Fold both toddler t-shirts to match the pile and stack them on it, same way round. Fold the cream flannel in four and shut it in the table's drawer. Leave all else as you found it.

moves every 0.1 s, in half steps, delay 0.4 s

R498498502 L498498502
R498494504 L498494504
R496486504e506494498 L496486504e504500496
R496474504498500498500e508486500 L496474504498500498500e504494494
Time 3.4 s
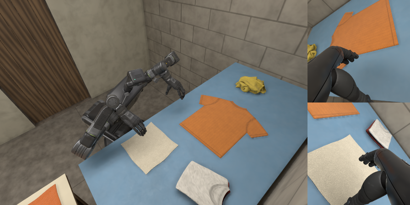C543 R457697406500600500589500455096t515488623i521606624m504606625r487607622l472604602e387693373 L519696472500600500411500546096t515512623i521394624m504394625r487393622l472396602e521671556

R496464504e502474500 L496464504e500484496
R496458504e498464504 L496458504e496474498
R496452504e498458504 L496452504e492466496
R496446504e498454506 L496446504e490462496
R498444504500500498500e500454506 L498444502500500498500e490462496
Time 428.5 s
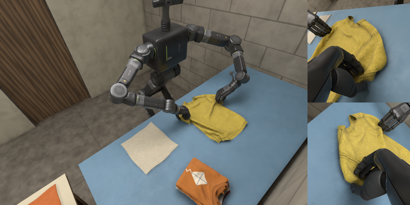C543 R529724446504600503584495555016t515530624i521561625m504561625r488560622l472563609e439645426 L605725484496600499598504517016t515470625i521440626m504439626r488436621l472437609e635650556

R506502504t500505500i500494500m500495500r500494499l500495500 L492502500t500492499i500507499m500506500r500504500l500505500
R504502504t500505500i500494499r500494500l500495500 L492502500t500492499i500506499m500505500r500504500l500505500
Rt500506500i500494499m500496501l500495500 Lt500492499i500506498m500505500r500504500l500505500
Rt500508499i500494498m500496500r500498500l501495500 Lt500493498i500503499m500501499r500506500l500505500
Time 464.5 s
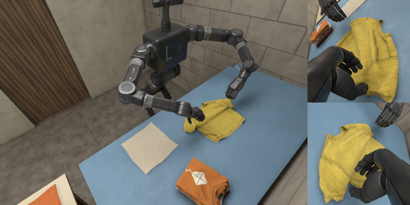C543 R544704421504600503578496562034t515522624i521571625m504571625r488571621l472574609e453639420 L617704473496600497579505561033t515477624i521429625m504429625r488429622l473427609e638640562

L506504490 B546496499
R504502496 B547496499
B542497500
B532498500
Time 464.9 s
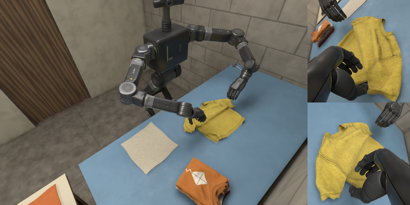C543 R548704416504600502578496562034t515522624i521571625m504571625r488571621l472574609e459639412 L620704468496600496579505561033t515477624i521429625m504429625r488429622l473427609e644640553

B518498500
hold
hold
hold
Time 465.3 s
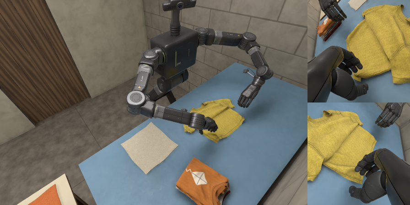C543 R560705398503600503578495562034t515522624i521571625m504571625r488571621l472574609e468639397 L632705450495600497579505561033t515477624i521429625m504429625r488429622l473427609e654640539

hold
hold
hold
hold
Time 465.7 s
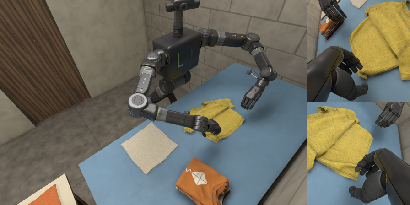C543 R560704397504600502578496562034t515522624i521571625m504571625r488571621l472574609e469639396 L632704449496600497579505561033t515477624i521429625m504429625r488429622l473427609e655640538

hold
R504502504500498500500t500503500i500497500m500497500r500498500l500497500 L496502498500494500500t500498500i500501500m500502500r500503500l500502500
R510508502500496500500i500498500m500499500r500497500 L496508492500486500500i500500501m500501500l500503500
R518514503500494500500t500508499i500496499m500498499 L496514488500478500500t500493499i500502500m500501500
